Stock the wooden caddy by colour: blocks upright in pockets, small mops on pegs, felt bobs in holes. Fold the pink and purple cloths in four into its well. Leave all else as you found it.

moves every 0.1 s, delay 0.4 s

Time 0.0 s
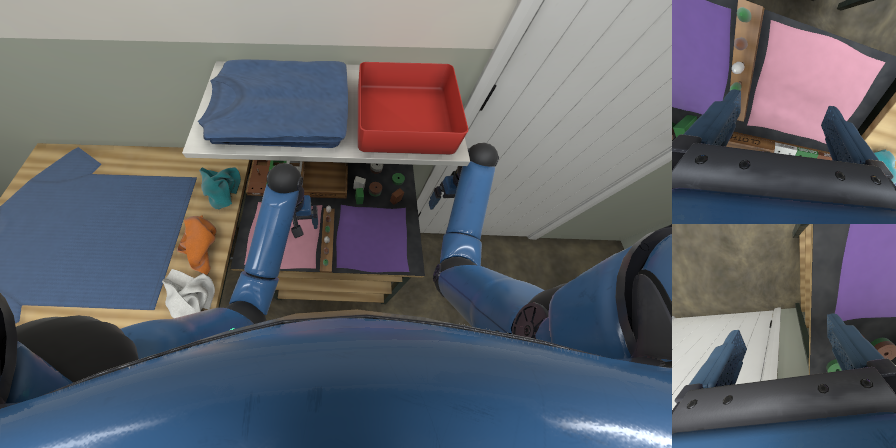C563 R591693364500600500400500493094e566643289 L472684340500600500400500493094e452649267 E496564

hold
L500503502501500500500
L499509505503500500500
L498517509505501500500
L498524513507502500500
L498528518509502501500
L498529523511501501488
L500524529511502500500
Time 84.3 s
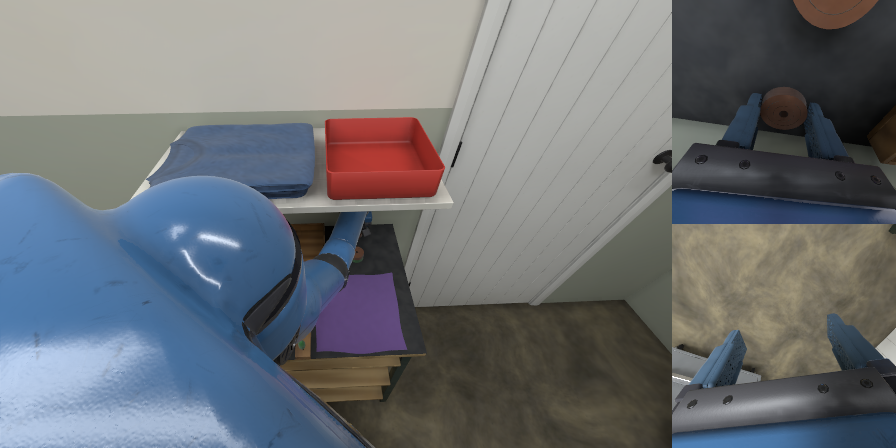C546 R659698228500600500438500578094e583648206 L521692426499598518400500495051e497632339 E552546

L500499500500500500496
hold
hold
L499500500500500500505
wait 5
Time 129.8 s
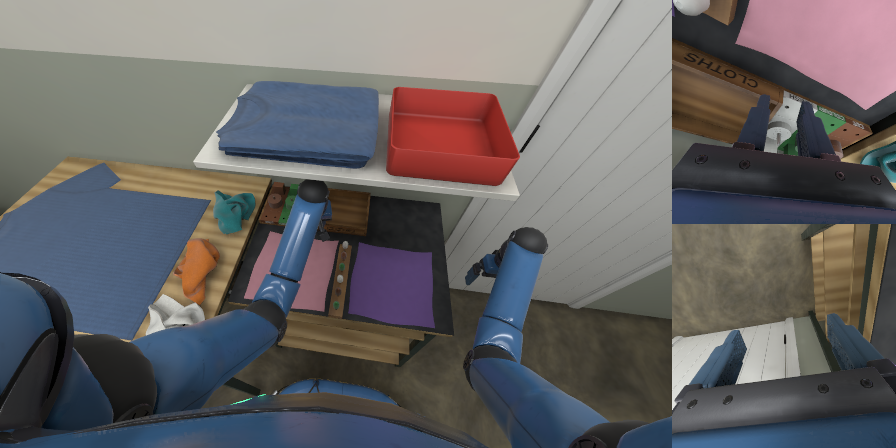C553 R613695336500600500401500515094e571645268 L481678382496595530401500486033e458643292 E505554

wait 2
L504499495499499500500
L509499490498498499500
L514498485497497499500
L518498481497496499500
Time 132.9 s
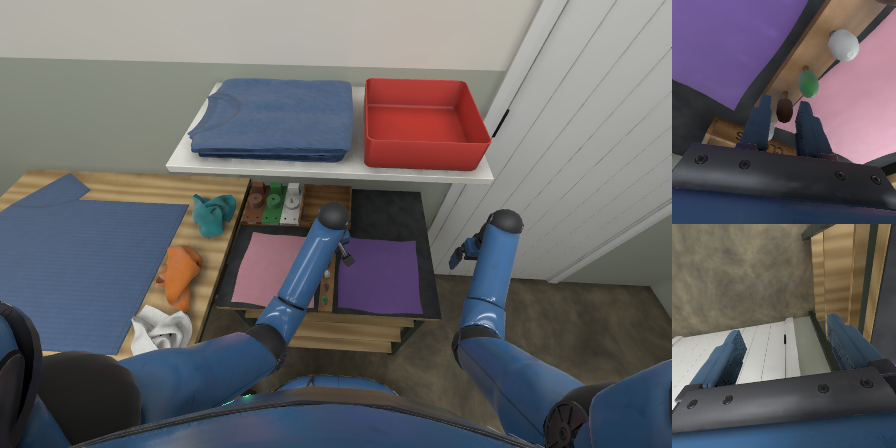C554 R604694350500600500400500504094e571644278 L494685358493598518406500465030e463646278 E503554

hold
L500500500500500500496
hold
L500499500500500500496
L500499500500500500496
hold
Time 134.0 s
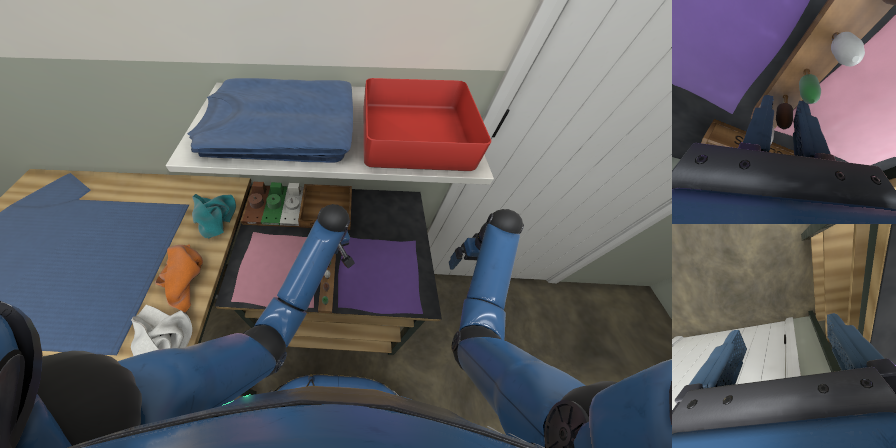C554 R604694350500600500400500504094e571644278 L494686358493598519406500465026e463646278 E503554

L500500499500500500496
hold
L500500500500500500496
L500500500500500500505
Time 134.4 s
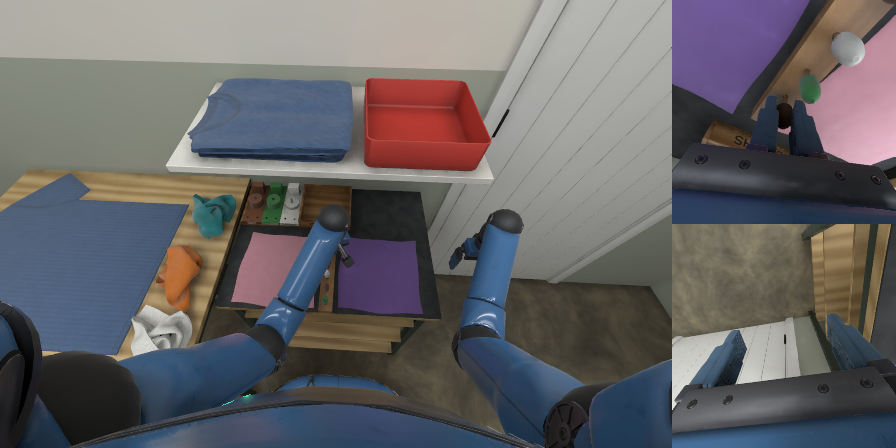C554 R604694350500600500400500504094e571644278 L494686358493598518406500465018e463646278 E503554

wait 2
L500497500
L500494500
L500491500
L500490500
L500489500
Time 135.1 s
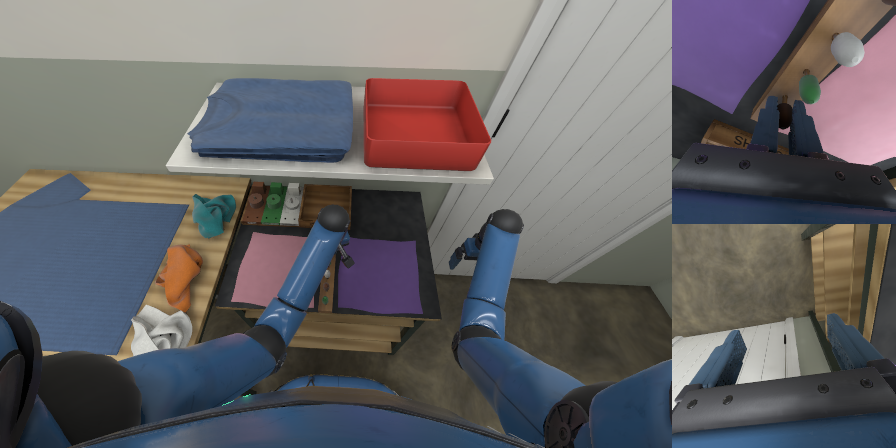C554 R604694350500600500400500504094e571644278 L494686358493598519406500465017e463646277 E503554

L500490500
L500491500
L499492500
L492495500
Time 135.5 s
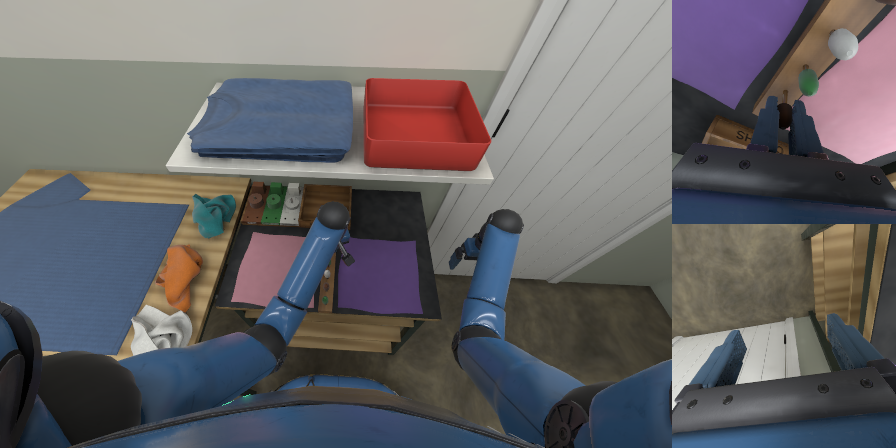C554 R604694350500600500400500504094e571644278 L494683358493598519406500465017e463645278 E503554

L484498502
L475499504500499500500
L468499507500498500500
L463499511500494500500
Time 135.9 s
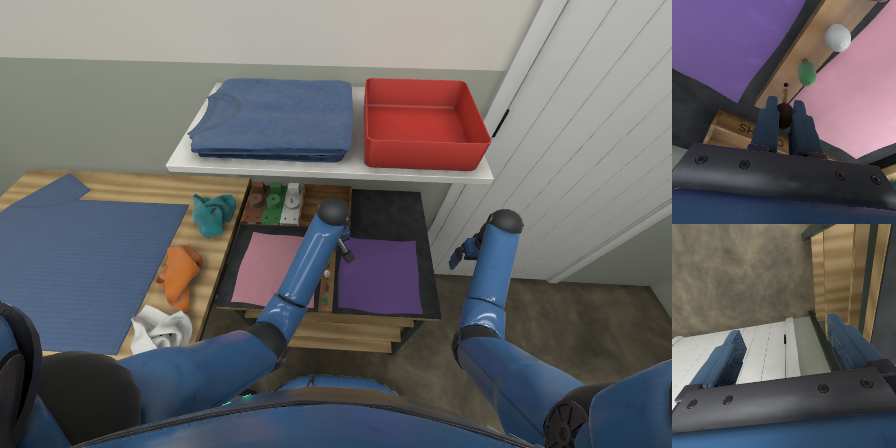C554 R604694350500600500400500504094e571644278 L494679358493598519406500465017e463645279 E503554

L460499514500490501500
L459499516500488501500
L459499517500488500500
L459499516500488500500
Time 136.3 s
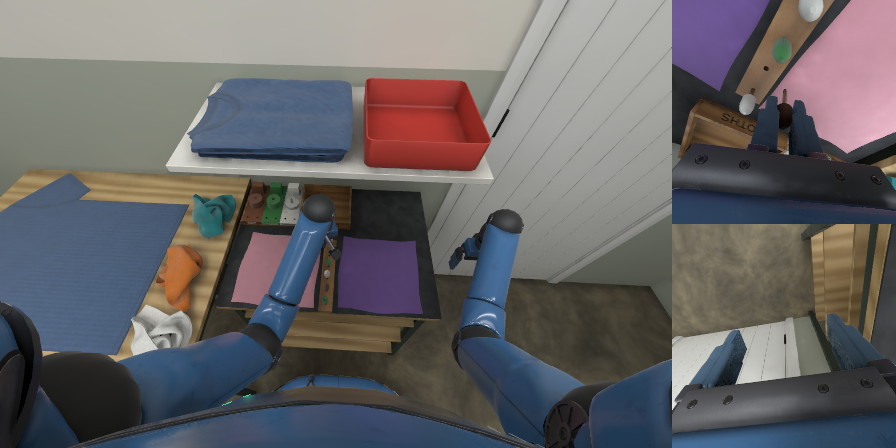C554 R604694350500600500400500504094e571644278 L481678360493598518407500463017e458646279 E503554

L458499516501488501500
L459500516501488501500
L460499516500488500500
L459499517500488500500
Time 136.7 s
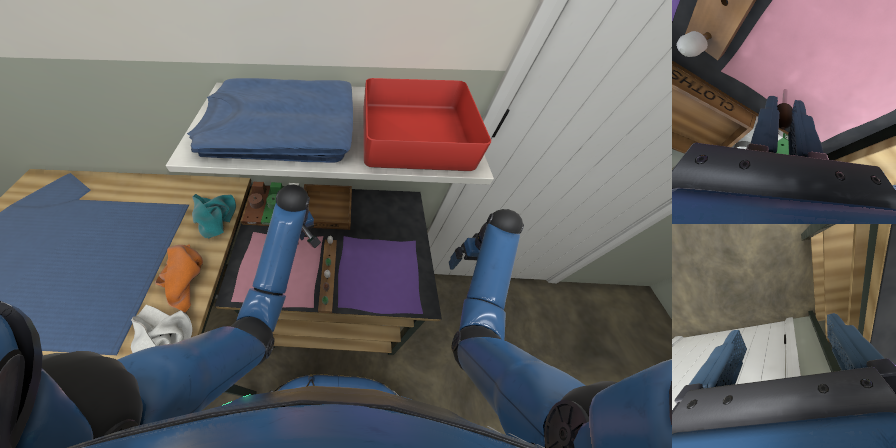C554 R604694350500600500400500504094e571644278 L466678366490598517414500449017e455645282 E503554

L459499517500488500500
L460499516500488501500
L461499517500488501500
L466500521501487500500
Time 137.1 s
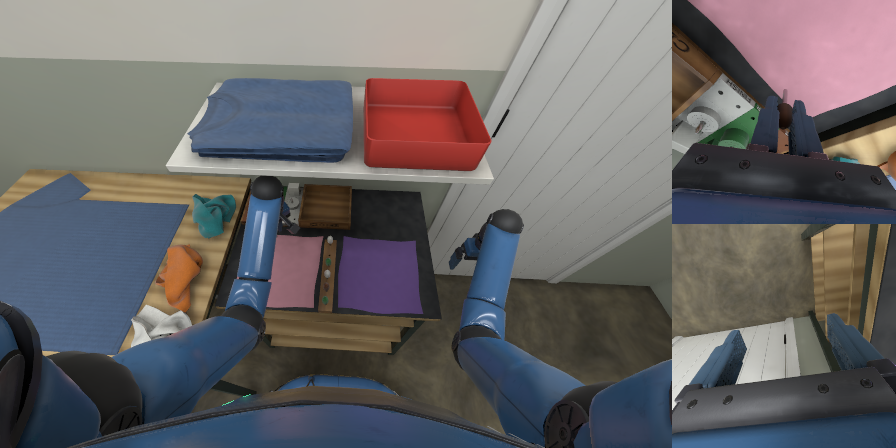C554 R604694350500600500400500504094e571644278 L447678373487598515425500434017e450643288 E503554

L473500525501485500500
L481501527500485500500
L488501526500487500500
L494503521501492501500
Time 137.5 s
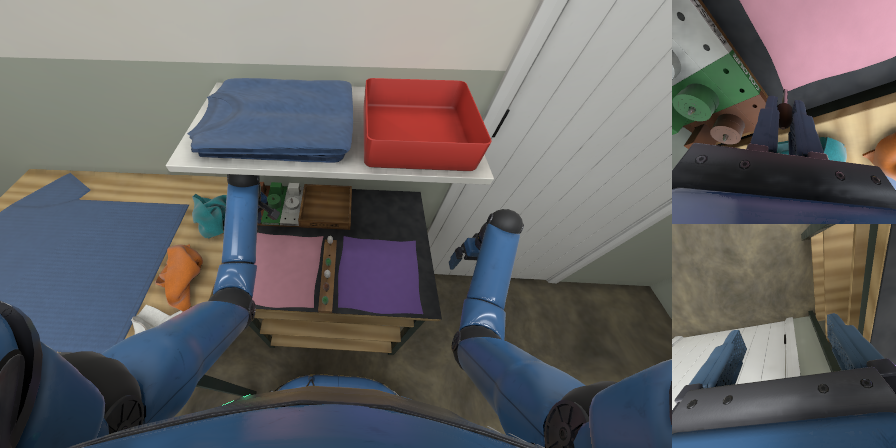C554 R604694350500600500400500504094e571644278 L430678381484598512438499421017e444638296 E503554

L498504515501497501500
L500502508
L501500503
L501500500
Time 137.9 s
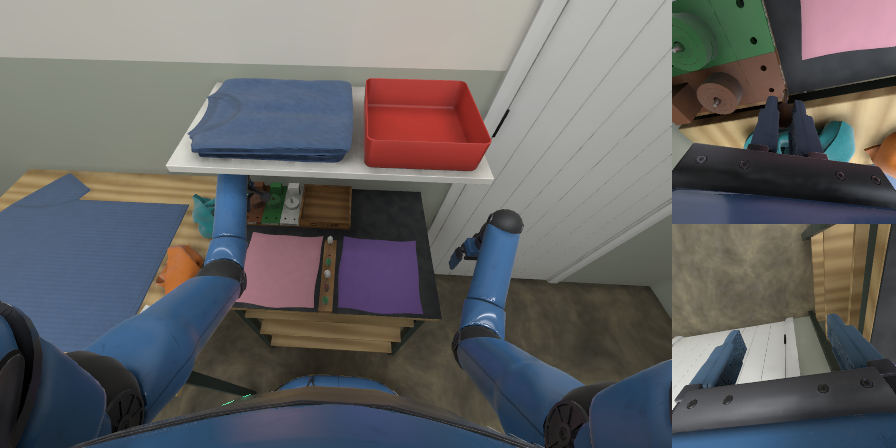C554 R604694350500600500400500504094e571644278 L420679392483598508457499410017e440628308 E503554

hold
hold
hold
L500501499
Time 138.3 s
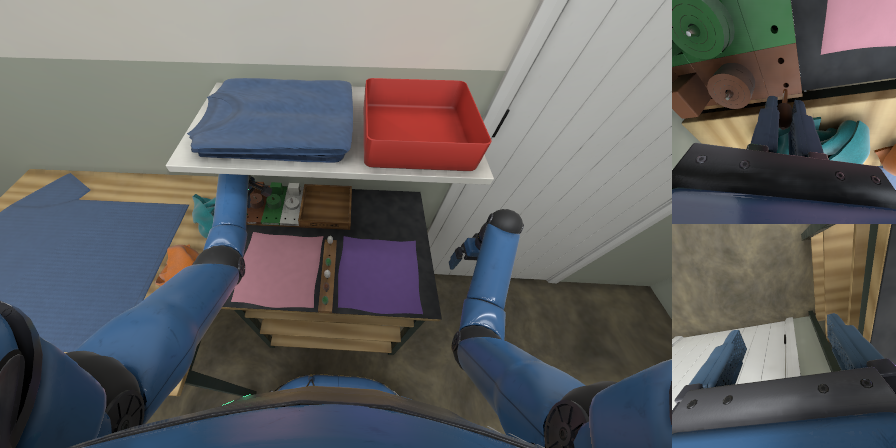C554 R604694350500600500400500504094e571644278 L419680396481598508459500409017e440625312 E503554

L500503499
L500504500
L499504500
L499504500
L500504499
